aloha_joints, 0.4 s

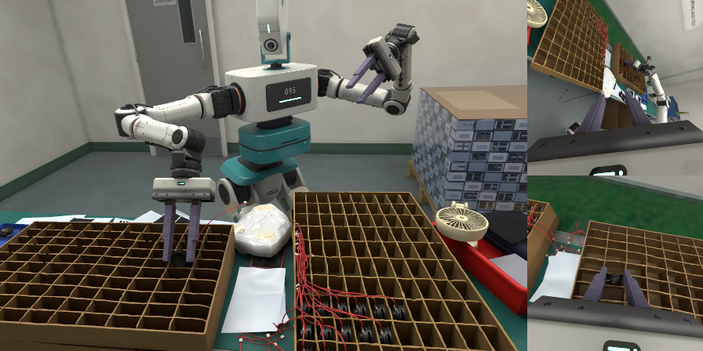R joints 96 84 -96 97 -123 68 60, 525 -603 114, 48 -41 -78, -65 -76 0, 39. L joints 74 27 -28 102 -78 90 60, 441 14 352, 6 -84 -54, -24 -54 81, 46. Torso joints 235. Camera 1130 -766 554, -77 49 -41, 56 83 -6
[1.287, 0.476, -0.493, 1.772, -1.370, 1.570, 1.053, 0.36, 1.676, 1.458, -1.668, 1.693, -2.140, 1.195, 1.052, 0.30, 0.235]

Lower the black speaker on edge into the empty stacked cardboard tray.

[1.287, 0.476, -0.493, 1.772, -1.370, 1.570, 1.053, 0.36, 1.668, 1.457, -1.672, 1.693, -2.144, 1.186, 1.058, 0.27, 0.235]
